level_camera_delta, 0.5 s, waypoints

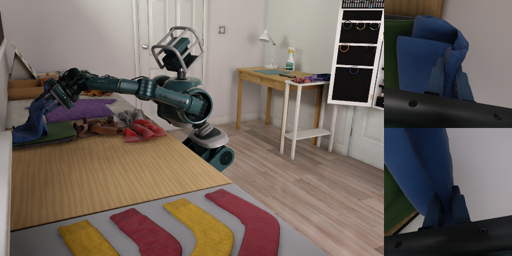R -728 390 1637, -76 53 -38, -48 -84 -24, 13. L -642 394 1472, -75 54 -39, -51 -84 -19, 12. Base. Camera 1337, 0 30 95, 100 -1 0

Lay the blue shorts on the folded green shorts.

R543548524508500483496 L546547521508499484494 B500500500
